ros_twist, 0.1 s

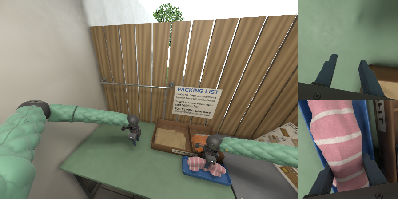R 665 -257 94, 0 1 -100, 100 0 0, 49. L 659 257 163, 0 -7 -100, 99 -10 0, 40. Base. Camera 154 23 822, 86 22 -46, 25 -97 0

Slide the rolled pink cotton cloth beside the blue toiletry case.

right_twist: {linear: {x: 0.009, y: 0.003, z: -0.007}, angular: {x: -0.03, y: -0.18, z: 0.00}}
right_gripper: {position: 0.047}
left_twist: {linear: {x: 0.000, y: 0.000, z: 0.000}, angular: {x: 0.00, y: 0.00, z: 0.00}}
left_gripper: {position: 0.040}
cmd_vel: {linear: {x: 0.000, y: 0.000}, angular: {z: 0.00}}
